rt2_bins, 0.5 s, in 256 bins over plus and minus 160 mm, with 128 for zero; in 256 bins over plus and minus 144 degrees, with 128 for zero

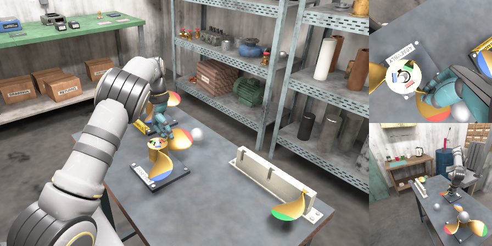R 446 241 99, 9 -78 -62, -11 61 -78, 3, tips 13 31 104, 18 45 105, 4 47 105. Base. Camera 64 -340 589, 51 67 -53, 79 -61 -1

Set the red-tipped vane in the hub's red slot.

0 128 128 127 128 128 128 229 126 120 130 128 135 129 128 133 130 128 128 128
